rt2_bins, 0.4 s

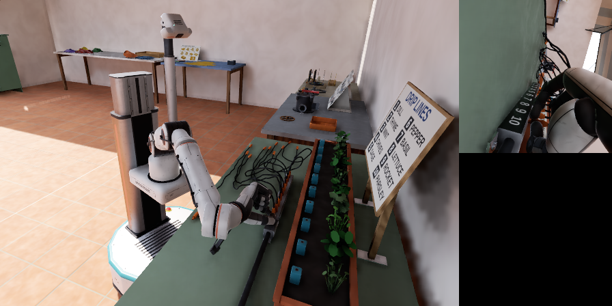R 737 -28 848, 50 75 -43, -81 59 8, 0, tips 21 55 154, 31 79 159, 9 64 89, -14 61 79, -31 59 72. Base. Camera 1108 -687 1420, -60 68 -43, 74 67 3

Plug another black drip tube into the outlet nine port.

0 129 129 125 127 128 91 255 128 128 128 128 128 128 128 128 128 128 128 128 128 128 128 128 128 128
